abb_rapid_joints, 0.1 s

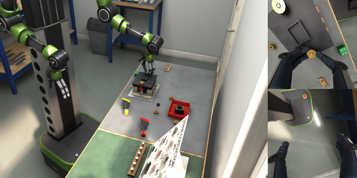R joints -7 -31 106 6 -112 11, 175 -201 888, 4 -1 -100, 100 -5 4, 126, tips 0 -75 146, 12 74 147, -12 74 147. L joints 11 9 65 -18 -106 -30, 430 319 859, 5 -2 -100, -95 32 -5, 16, tips 0 17 145, 12 -16 146, -12 -17 146. Torso joints 840. Base. Camera 1188 -874 1732, -48 66 -58, 80 60 2
T_ROB_R: MoveAbsJ [-7.0,-31.4,105.9,5.9,-111.5,10.6], vmax, fine, tool0;
T_ROB_R: g_MoveTo 126.1;
T_ROB_R: Set_thumb [0.0,-74.9,145.6];
T_ROB_R: Set_index [11.5,73.7,146.7];
T_ROB_R: Set_middle [-11.5,73.7,146.7];
T_ROB_L: MoveAbsJ [11.2,8.8,65.1,-18.0,-106.4,-30.2], vmax, fine, tool0;
T_ROB_L: g_MoveTo 16.4;
T_ROB_L: Set_thumb [0.0,17.0,144.5];
T_ROB_L: Set_index [11.5,-15.8,145.6];
T_ROB_L: Set_middle [-11.5,-17.2,146.1];
Set_torso [839.7];
Set_base [0.0,0.0,0.0];

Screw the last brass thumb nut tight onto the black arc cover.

T_ROB_R: Set_index [11.5,73.6,146.8];
T_ROB_R: Set_middle [-11.5,73.6,146.8];
T_ROB_L: MoveAbsJ [7.8,5.1,69.9,-31.2,-95.5,-55.9], vmax, fine, tool0;
T_ROB_L: g_MoveTo 1.4;
T_ROB_L: Set_thumb [0.0,1.3,138.5];
T_ROB_L: Set_index [11.5,-6.4,142.2];
T_ROB_L: Set_middle [-11.5,-4.3,141.2];
Set_base [0.1,0.1,0.0];
